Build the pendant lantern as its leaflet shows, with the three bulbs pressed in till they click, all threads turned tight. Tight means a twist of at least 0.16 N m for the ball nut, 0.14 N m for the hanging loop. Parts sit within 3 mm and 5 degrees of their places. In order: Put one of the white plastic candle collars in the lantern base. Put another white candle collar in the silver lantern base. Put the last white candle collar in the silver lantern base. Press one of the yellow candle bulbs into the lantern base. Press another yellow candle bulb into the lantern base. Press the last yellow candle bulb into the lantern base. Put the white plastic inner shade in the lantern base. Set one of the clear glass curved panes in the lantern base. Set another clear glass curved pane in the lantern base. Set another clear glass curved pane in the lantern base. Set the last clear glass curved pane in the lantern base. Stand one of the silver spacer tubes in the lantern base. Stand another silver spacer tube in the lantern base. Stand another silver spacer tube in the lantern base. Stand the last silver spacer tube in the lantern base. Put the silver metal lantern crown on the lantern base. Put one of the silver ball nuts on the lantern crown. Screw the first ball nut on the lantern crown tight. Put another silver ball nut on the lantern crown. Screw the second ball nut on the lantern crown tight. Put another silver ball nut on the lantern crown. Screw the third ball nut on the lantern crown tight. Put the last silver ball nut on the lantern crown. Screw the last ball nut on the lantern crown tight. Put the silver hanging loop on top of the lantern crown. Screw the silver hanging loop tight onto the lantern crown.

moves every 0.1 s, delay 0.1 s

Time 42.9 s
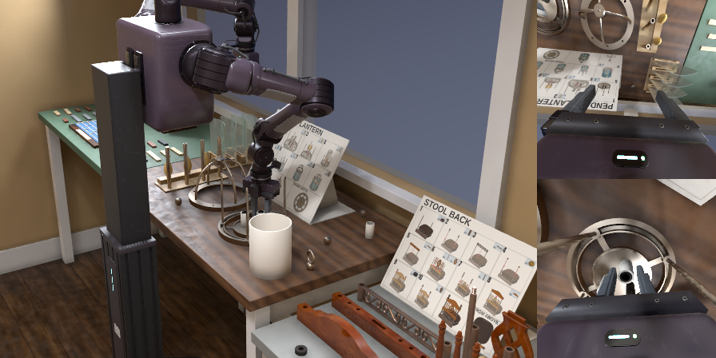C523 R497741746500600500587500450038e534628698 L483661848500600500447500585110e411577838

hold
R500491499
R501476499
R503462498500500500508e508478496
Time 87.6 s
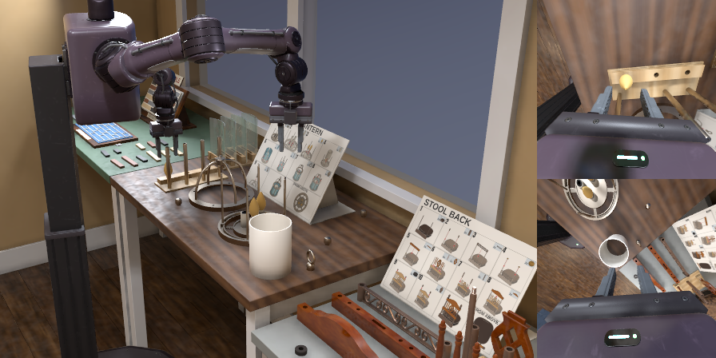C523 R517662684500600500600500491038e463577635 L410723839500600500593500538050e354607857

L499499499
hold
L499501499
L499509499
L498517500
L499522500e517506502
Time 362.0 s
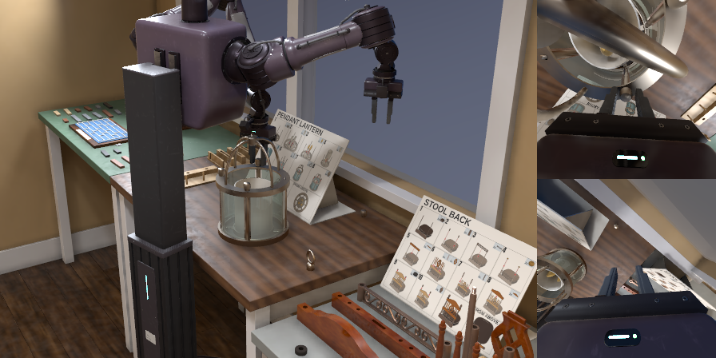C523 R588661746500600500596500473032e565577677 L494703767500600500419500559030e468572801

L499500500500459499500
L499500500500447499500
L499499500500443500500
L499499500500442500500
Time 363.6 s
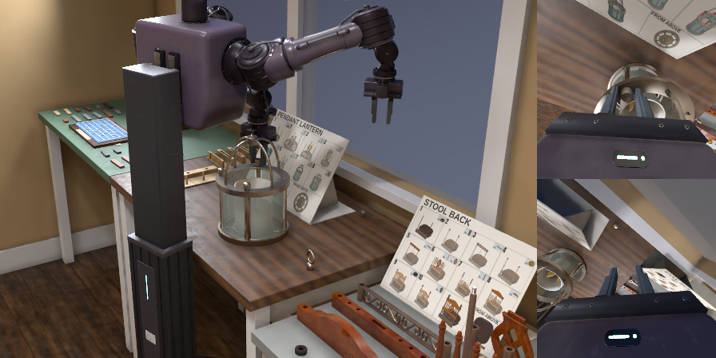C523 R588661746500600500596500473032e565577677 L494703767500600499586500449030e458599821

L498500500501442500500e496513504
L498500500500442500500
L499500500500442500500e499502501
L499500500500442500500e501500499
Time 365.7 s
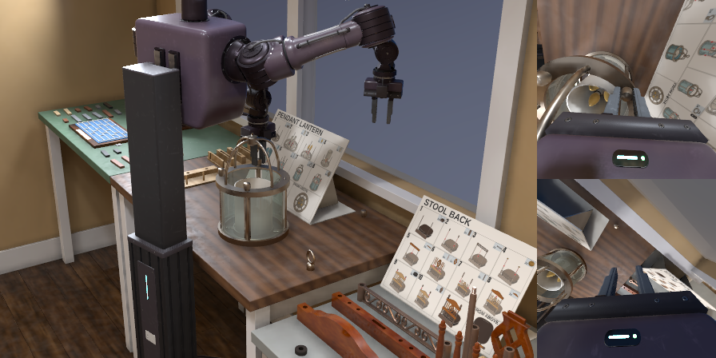C523 R588661746500600500596500473032e565577677 L494703767500600500581500558022e458601822

L498500500500558500500
L498500500500558500500
L498500500500559500500e506483493
L498500500500558500500
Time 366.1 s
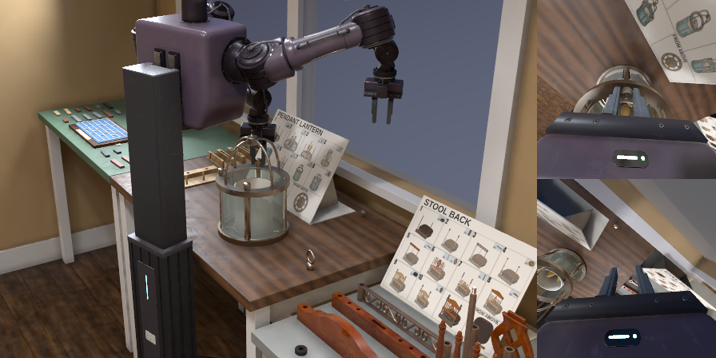C523 R588661746500600500596500473032e565577677 L494703767500600500592500462022e461592818

L498500500500558500500e507483490
L498500500500558500500
L498500500500558500500
L498500500500558500500e508482486
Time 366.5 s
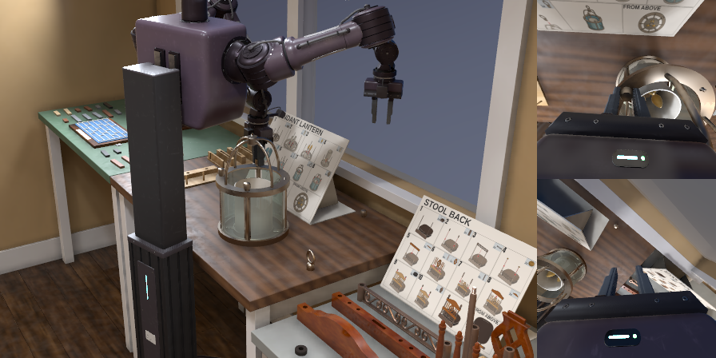C523 R588662746500600500596500473032e565577677 L494703767500600500539500408022e463586815

L498500500500558500500
L498500500500558500500
L498500500500558500500
L498500500500558500500e507484482
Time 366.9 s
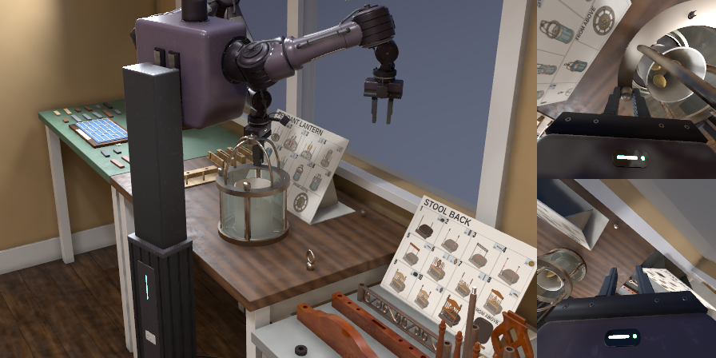C523 R588661746500600500596500473032e565577677 L494703767500600500452500412022e466579809

L498500500500558500500e504491489
L498500500500558500500e502497495
L498500500500558500500e502500498
L498500500500558500500e500503502
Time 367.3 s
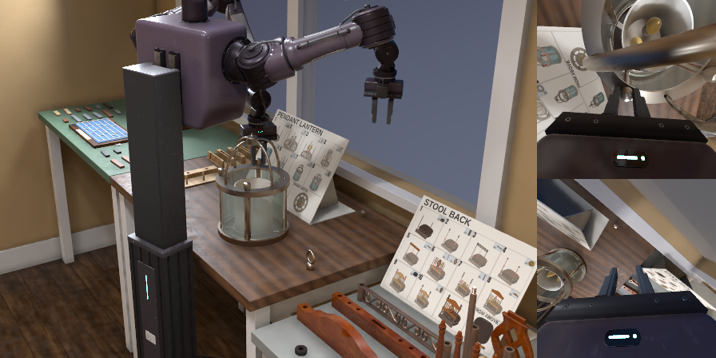C523 R588661746500600500596500473032e565577677 L494703767500600500402500482022e468574804

L498500500500556500510e501501499
L498500500500546500508
L498500500500531500500
L498500500500507500500
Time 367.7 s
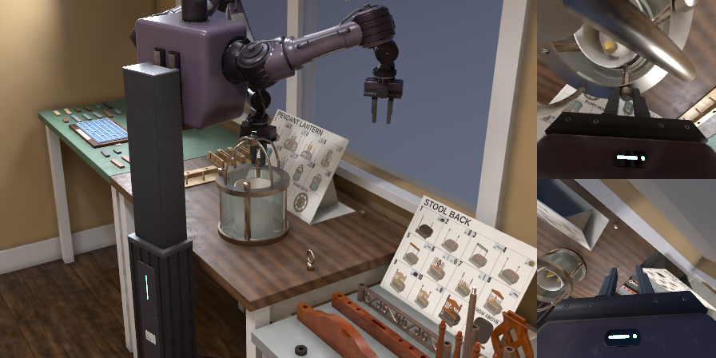C523 R588661746500600500596500473032e565577677 L494703767500600500416500555022e468573803

L498500500500483500500
L499500500500462500500
L500499500500448500500
L499499500500443500500
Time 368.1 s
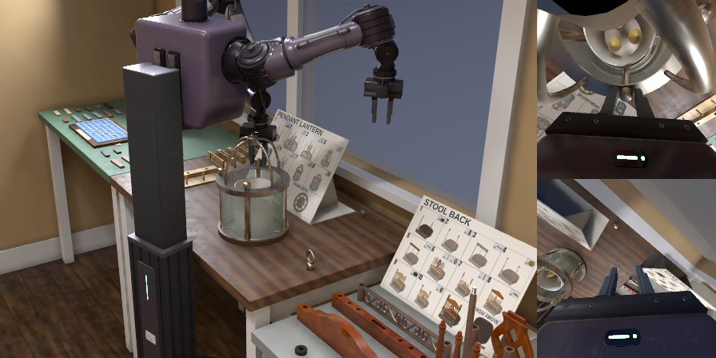C523 R588661746500600500596500473032e565577677 L494703767500600500401500512030e467577807

L498500500500442500500
L498500499500442500500e494517514
L499499499501442500500
L499500500501442500500
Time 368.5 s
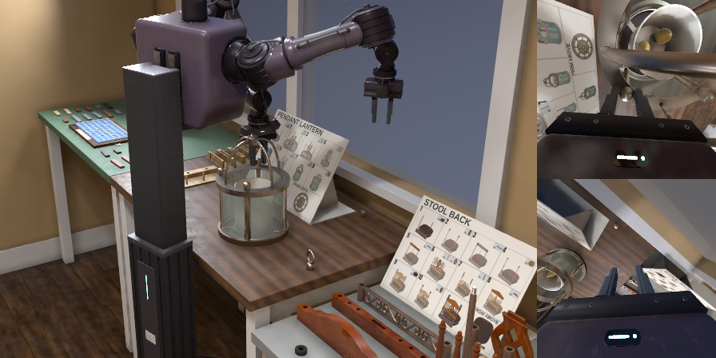C523 R588661746500600500596500473032e565577677 L494703767499600500429499430030e464584813

L498500500500442499500
L498500500500442499500e494516509
L499500500500442500500
L499499500500442500500
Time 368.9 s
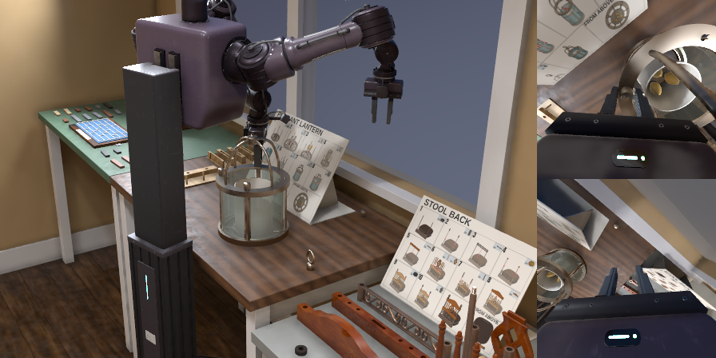C523 R588661746500600500596500473032e565577677 L494703767500600500499500400030e462590817

L498499499500442500500
L498500499500442500500e496515505
L499500500501442500500
L499500500500442500500
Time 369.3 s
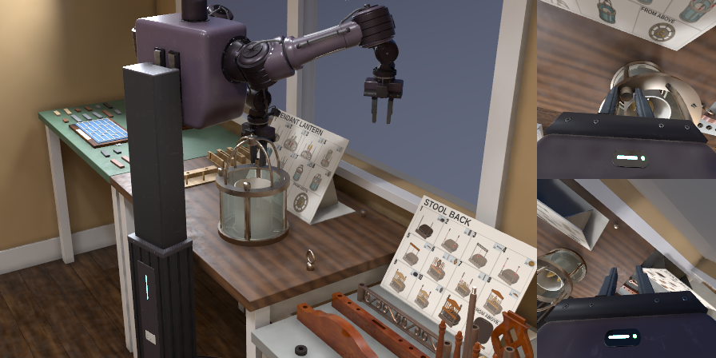C523 R588661746500600500596500473032e565577677 L494703767500600500584500446030e459599821

L498500500500442500500
L498499500500442500500e496515502
L499499500500442500500
L499499499500442500500e500503500
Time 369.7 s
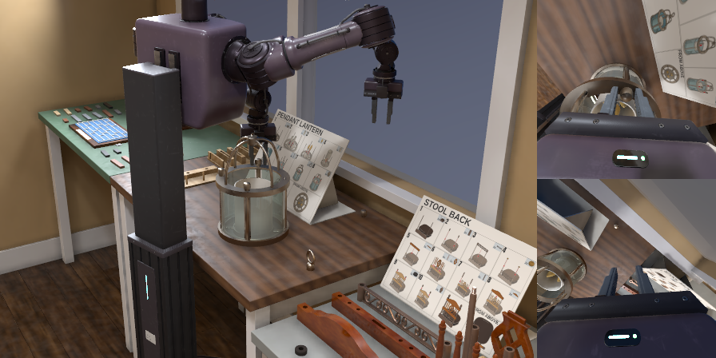C523 R588662746500600500596500473032e565577677 L494703767500600500595500532030e456607823

L499500499500442500500e501498500
L498500500500442500500e502497498
L498499500500442500500e500500500
L499499500500442500500
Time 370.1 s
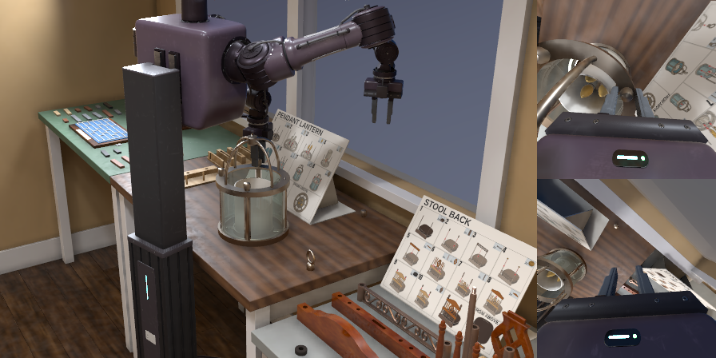C523 R588661746500600500596500473032e565577677 L494703767500600500544500590030e456606823

L498500500500444500482e497512501
L498500500500456500500e501499499
L499499500500473500500e502492500
L499499499500498500500
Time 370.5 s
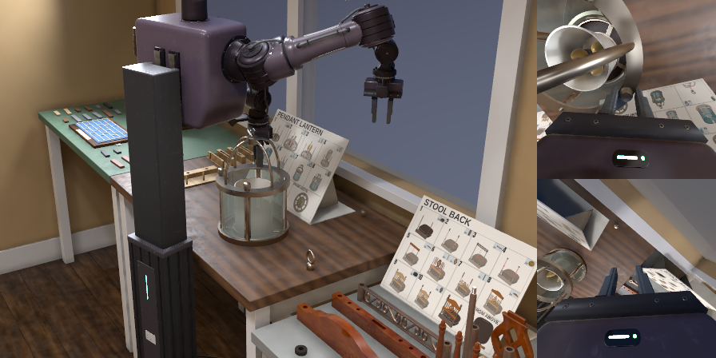C523 R588661746500600500596500473032e565577677 L494703767500600500472500596030e456608823

L498500499500521500500
L498500500500540500500e503488499
L498500500500553500500
L498499500500558500500
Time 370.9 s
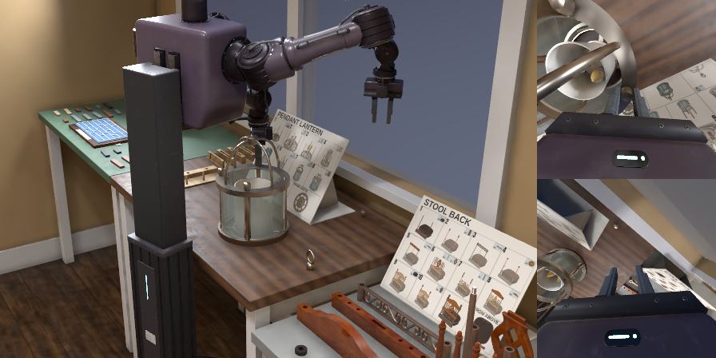C523 R588661746500600500596500473032e565577677 L494703767500600500512500599022e457604822

L498499500500558500500
L498499500500558500500
L498499500500558500500
L498499500500558500500
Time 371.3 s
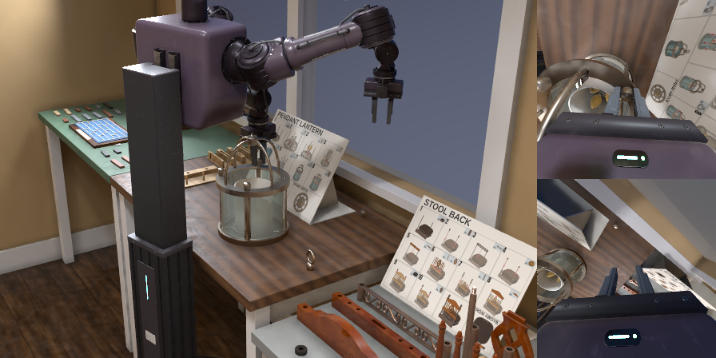C523 R588661746500600500596500473032e565577677 L494703767500600500591500542022e459597820

L498499500500558500500e506483493
L498499500500558500500
L498499500500558500500
L498499500500558500500e507482489
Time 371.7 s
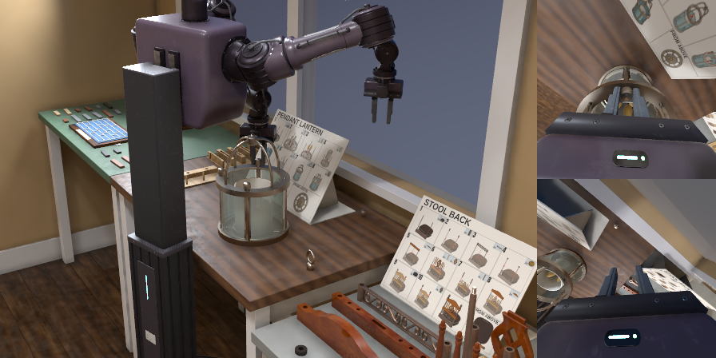C523 R588662746500600500596500473032e565577677 L494703767500600500590500456022e462590817

L498499500500558500500
L499499500500558500500
L499499500500558500500e507483487
L499499500500558500500
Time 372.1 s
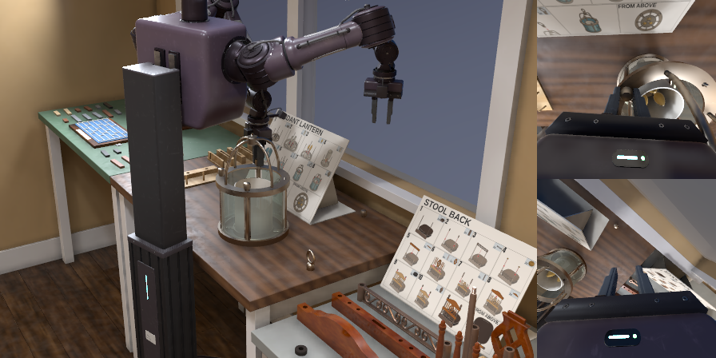C523 R588661746500600500596500473032e565577677 L494703767499600500522500402022e465582812

L499499500500558500500
L499499500500558499500e506483483
L499499500500558499500
L498499500500559500500e503493492
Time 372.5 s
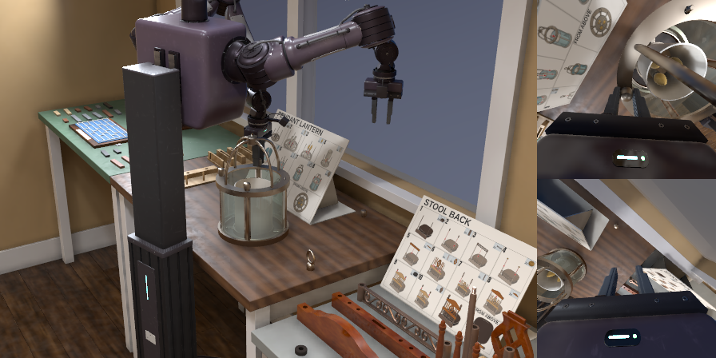C523 R588662746500600500596500473032e565577677 L494703767500600500447500415023e467576806

L498499500500559500500e501500499
L498499500500558500500e500503502
L498499500500556500500
L498499499500542500500e501499498
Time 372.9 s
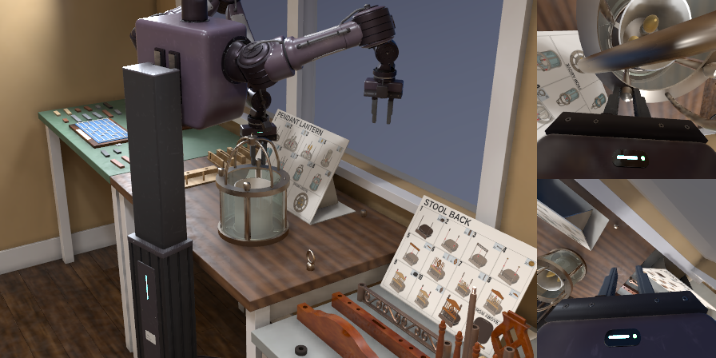C523 R588662746500600500596500473032e565577677 L494703767500600500401500487023e468575805

L498499499500526500500e498505506
L498499499500512500500
hold
L498499500500501500500
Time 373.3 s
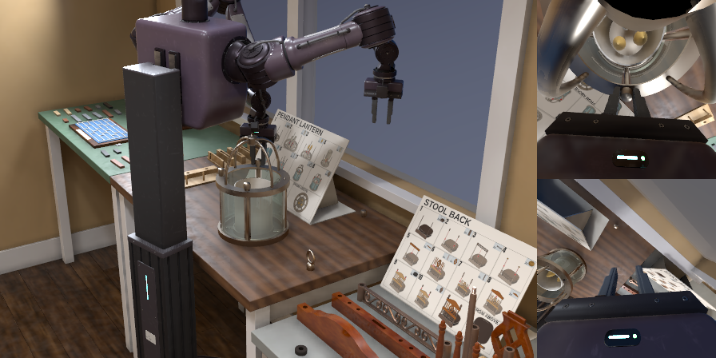C523 R588661746500600500596500473032e565577677 L494703767500600501402500521022e468575805

hold
hold
L498499500500500500510
R498499500
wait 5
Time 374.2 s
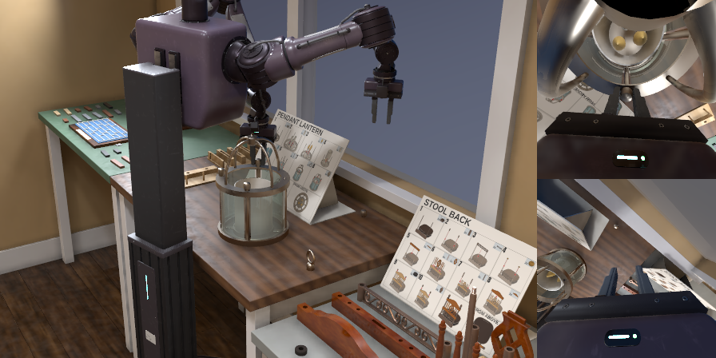C523 R588661746500600500596500473032e565577677 L494703767500600501402500521030e468575805

L499499500
R498500500500498500510 L499497501
R498507503500486500500 L497485505500497500500
R496515507500472500500 L495473512500492500500
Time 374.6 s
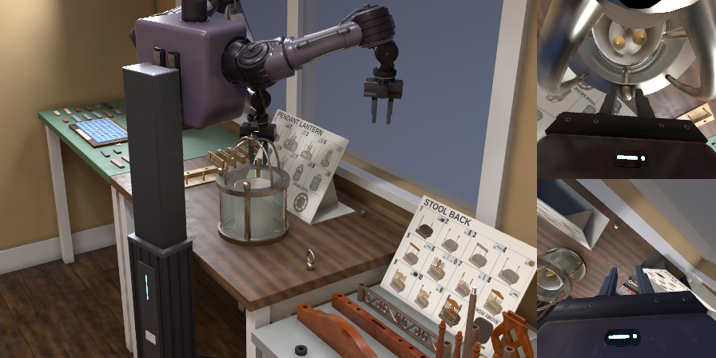C523 R588663747500600500598500482032e565577678 L494700768500600501402500519032e466573806

R495521510500462500500e502502516 L491469524500484500500
R495524512500456499500e501500518 L487471536500477500500
R495524512500454499500e503508517 L485477543500472500500
R495525511500453500500e505514516 L485481545500470500500e455498528
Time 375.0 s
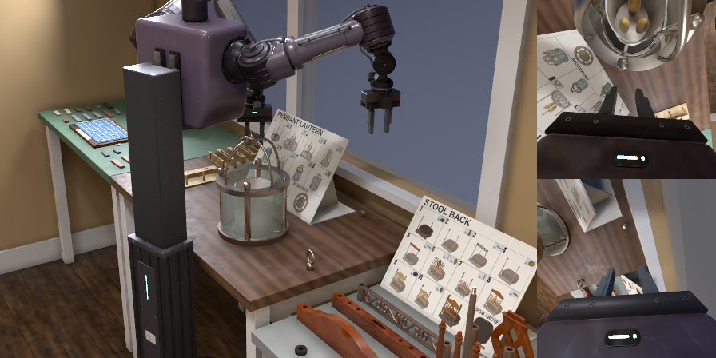C523 R587673752500600499589500545042e566579684 L490688782500600500401500486032e449564815

R496525511501453500500e505516516 L485483546500469500500e450512534
R496525511501454500500e505518515 L485484546500469500500e448521533
R495525511500454500500e504520516 L484484547500469500500e451521525
R495526511500453500500e503518518 L484484546500470500500e455518517
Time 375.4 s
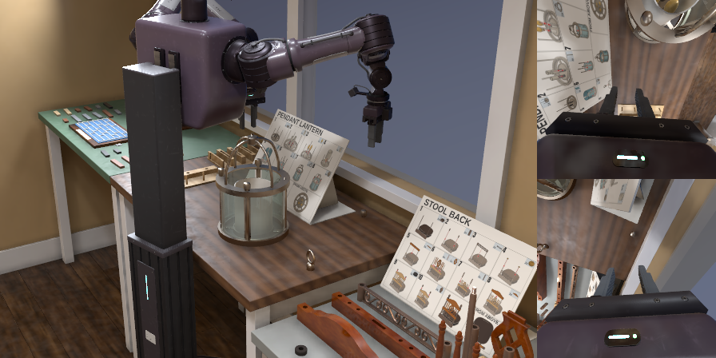C523 R585685757499600499538501593042e568587690 L484680803500600500419500442032e426571829

R495528511501453499500e502518518 L484484546500470500500e463513509
R496530510501454499500e501518519 L484484546501469501500e469507504
R496537509501457500500e500523521 L485483546501469501500e474503501
R497545509500463500500e498526524 L486483546501469500500e478502500
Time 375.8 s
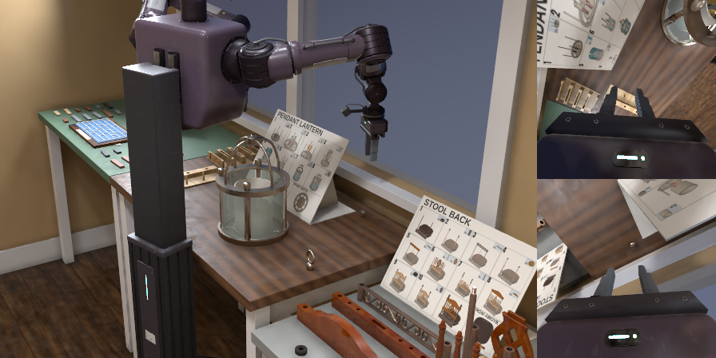C523 R584700762500600500469500595042e569595698 L477673824500600500455500411032e409575831

R498550506500476500500e497527524 L486484546500470500500e483501499
R498550502501488500500e495526520 L485484546500470500500
R499541499e496524516 L485483546501469501500
R499527499501499499500e497522510 L485483544501470501500
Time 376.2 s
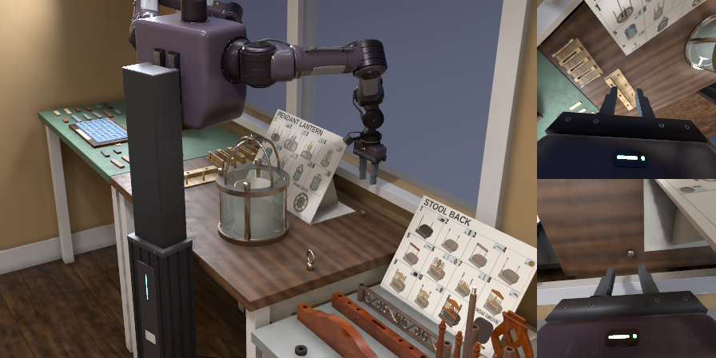C523 R583721764499600499447500585042e567606706 L471666846500600499501499400032e401575831

R499513498e498515502 L487486537500475500500
R499504498e499509500 L490489528500481500500
Re499505502 L495493515501489500500e506496499
L498497503
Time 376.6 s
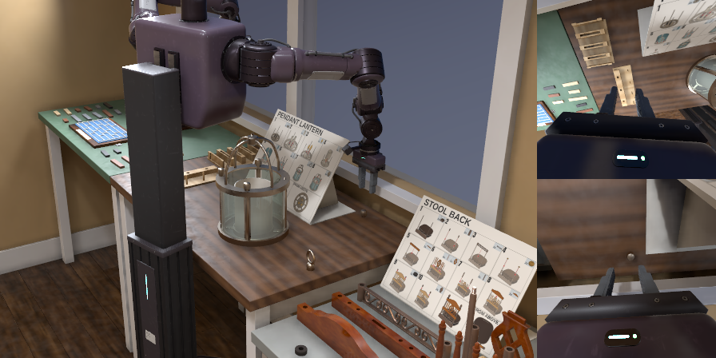C523 R583725764500600500447500585042e567610706 L467662858500600499530499405032e400575831

hold
hold
hold
hold
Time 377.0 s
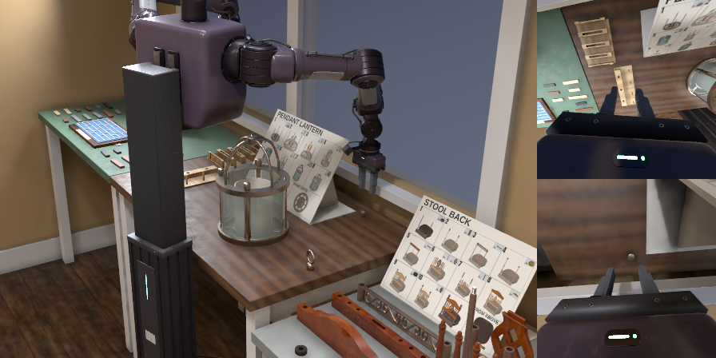C523 R583725764500600500447500585042e567610705 L467662859500600500531500405032e400574830

hold
hold
R500499498 L500499498
R501499498 L501499497
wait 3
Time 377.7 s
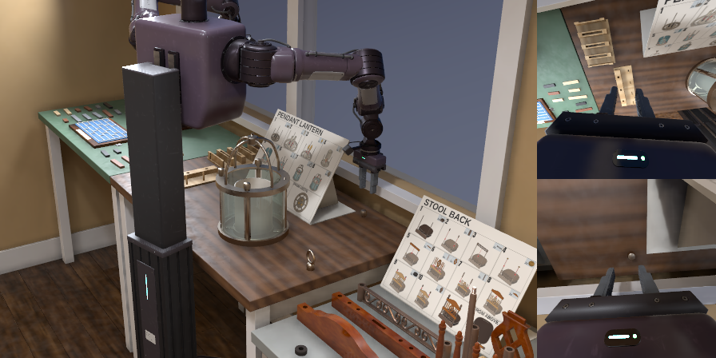C523 R584725763500600500447500585042e567610705 L468661858500600500531500405032e400574830

R498511500
R497522502
R496527503 L499500499
R497528504
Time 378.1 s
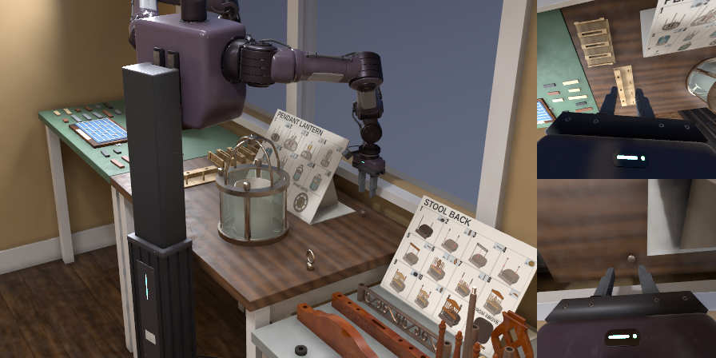C523 R583730764500600500447500585042e566613708 L467661858500600500531500405032e400574830

R497528503500500500500
R497527503
R498524501
R499520499
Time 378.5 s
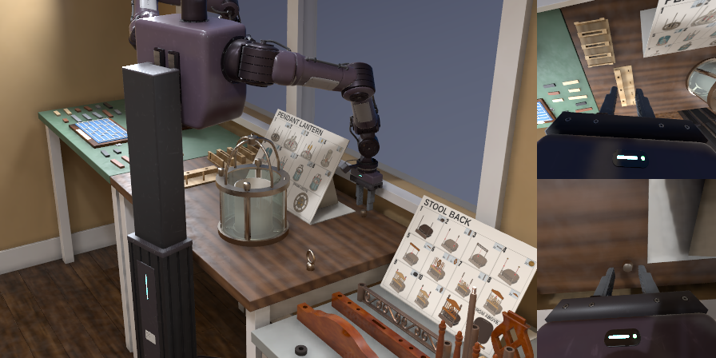C523 R582743766500600500447500585042e562623714 L467662858500600500531500405032e400574830

R499511498
hold
hold
R500499499500500500460
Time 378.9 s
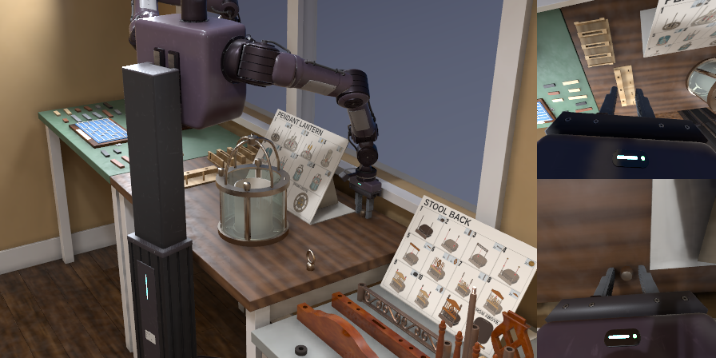C523 R582749766500600500447500585042e560627716 L467662858500600500531500405032e400574830

R500499499500500500460
R499499498500500500460
hold
hold
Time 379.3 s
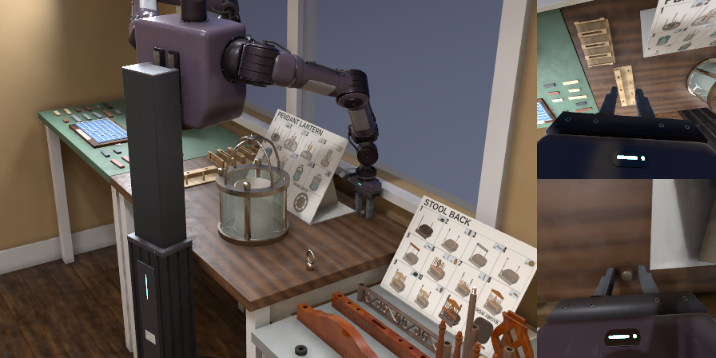C523 R582749766500600500447500585042e560627716 L467662858500600500531500405032e400574830

R499499499500500500465
hold
hold
hold
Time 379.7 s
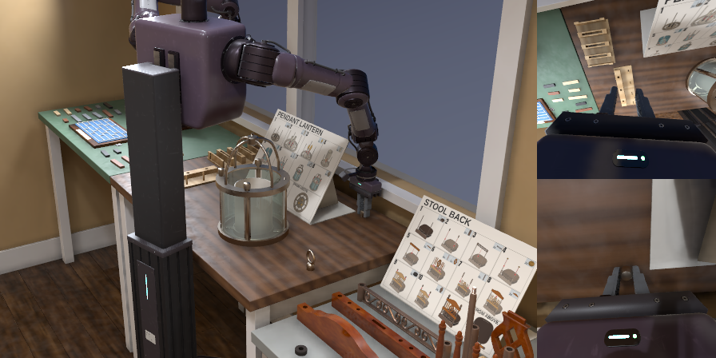C523 R582749766500600500447500585021e560627716 L467662858500600500531500405032e400574830

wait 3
R499484499
R500467499
R501456498
R499451497
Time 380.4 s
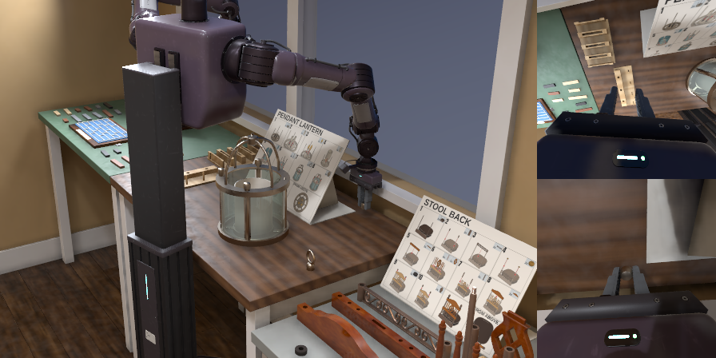C523 R582737766500600500447500585021e564618711 L467662858500600500531500405032e400574830

R499448499e509468490
R499448499e506468491
R500449499
R500449499
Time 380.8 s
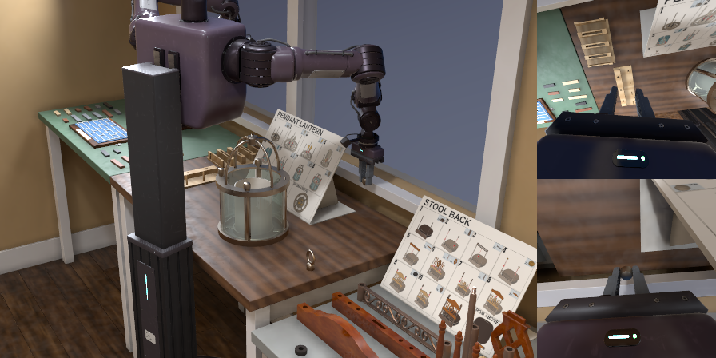C523 R582717766500600500447500585021e567607706 L467662858500600500531500405032e400574830

R499449499
R499448499
R499448499
R499450499
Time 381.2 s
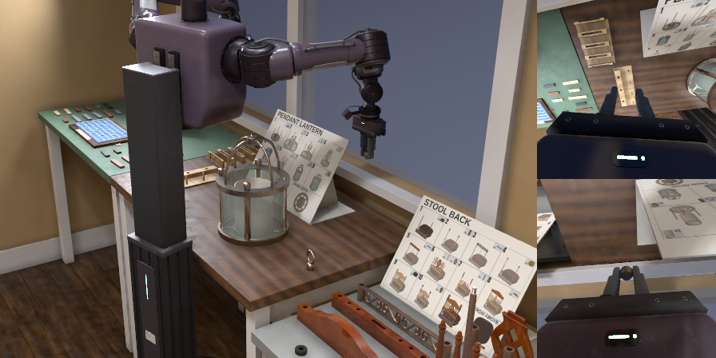C523 R582694766500600500447500585021e569596699 L467662858500600500531500405032e400574830

R499457499e497480498 L499499499
R499467499e497484500
R500482499e498492503
Re499498504
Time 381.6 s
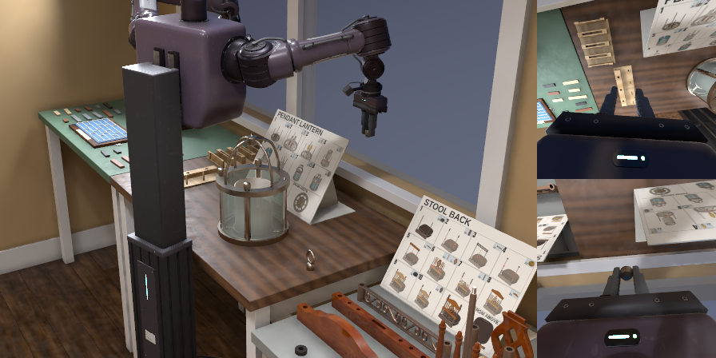C523 R582677766500600500447500585021e568587696 L467662858500600500531500405032e400574830

hold
hold
R499499498
hold
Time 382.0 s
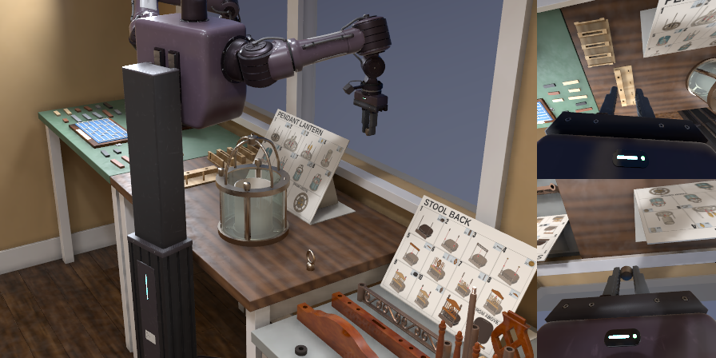C523 R582677766500600500447500585021e568586696 L468662858500600500531500405032e400574830

B498500495
B492501482
B484503464
B478505449
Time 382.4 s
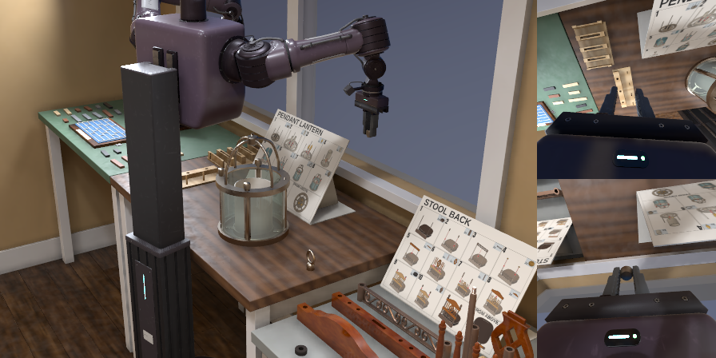C523 R583677757500600499452501588021e564586687 L473662856500600499525499403032e404574830

B475506442
B474506443
B477505450
R500500503500500500500 B484503463
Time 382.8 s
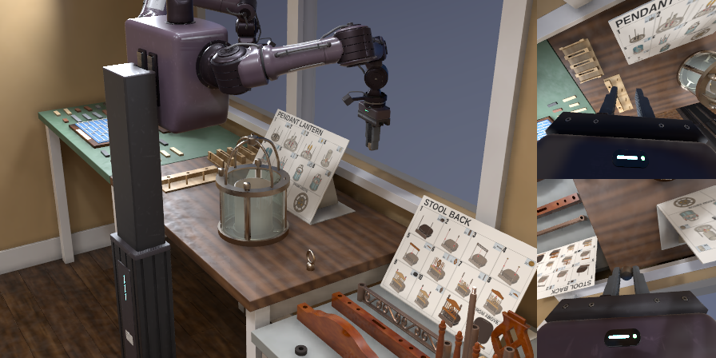C523 R578676724500600500467500595021e549586660 L487661840500600500508500400032e416574829

R501501504 B493501482
hold
hold
hold
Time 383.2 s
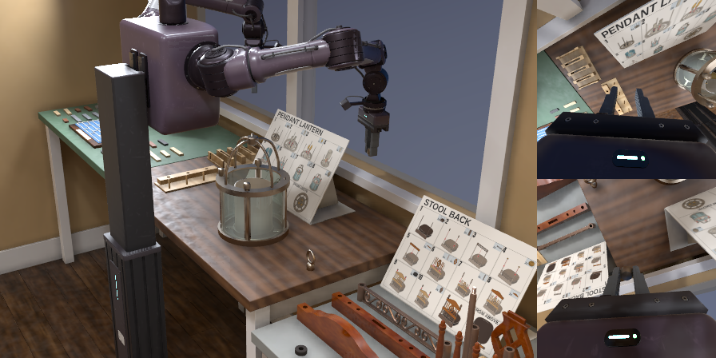C523 R578677720500600500471500596021e545587656 L491662838499600500505500400032e419574828

hold
hold
hold
hold
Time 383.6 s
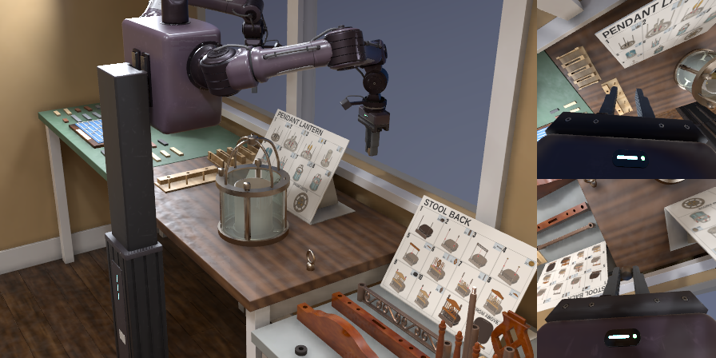C523 R577677720500600500470500596021e546586655 L490661838500600500505500400032e418574829

hold
hold
R485502504500487500500
R467505507500473500500
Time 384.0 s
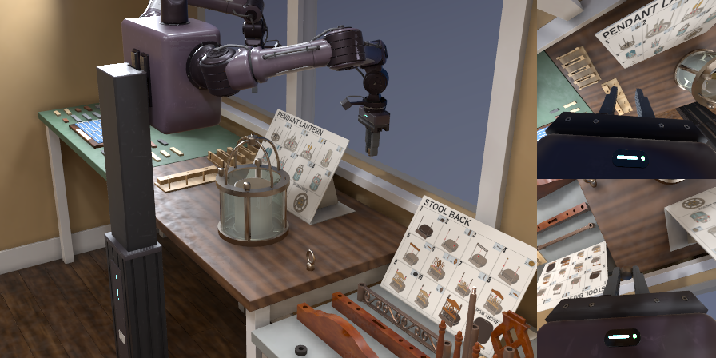C523 R575677721500600500463500593021e546586656 L491662839500600500505500400032e418574828

R456506510500465499500
R452507512500460500500
R450509513500458500500
R451510513500458501500e500495517
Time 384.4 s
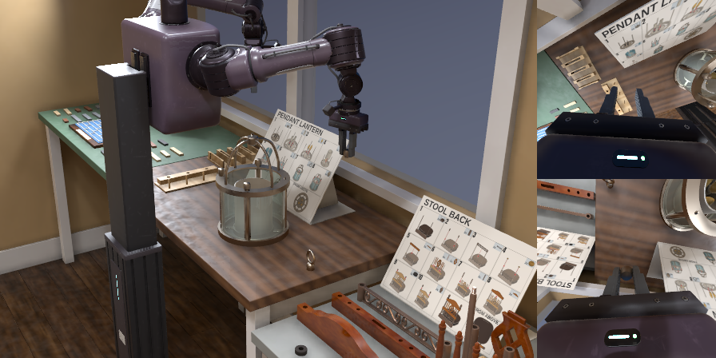C523 R558680725501600500422501562021e546586656 L490661838500600500505500400032e418574828

R452510513500457501500
R452509513500457500500
R450509513500458500500
R451510512500459501500
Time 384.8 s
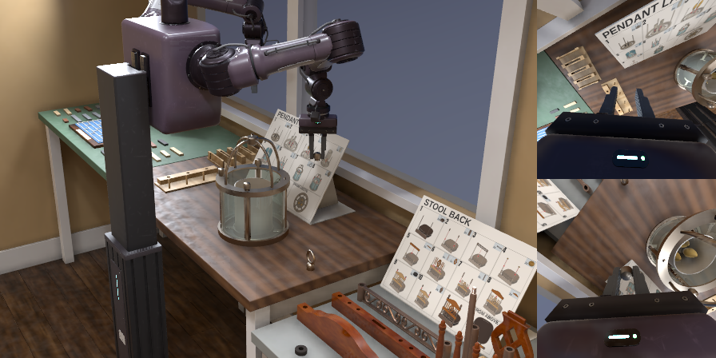C523 R533686733501600499400501492021e545584668 L490662838500600500505500400032e418574828

R454516511500461501500
R460522510500466500500e496506535
R473523506500477500500e497509527
R486520502501488501500e498511516
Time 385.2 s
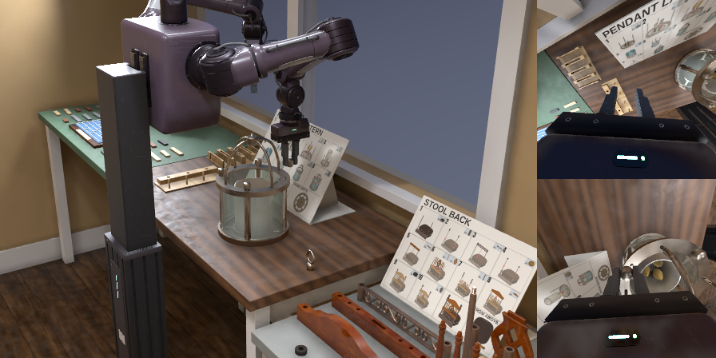C523 R516695738501600499416500445021e544586682 L490662839500600500505500400032e418574828

R495511500501495501500
hold
R500499498
R499499498
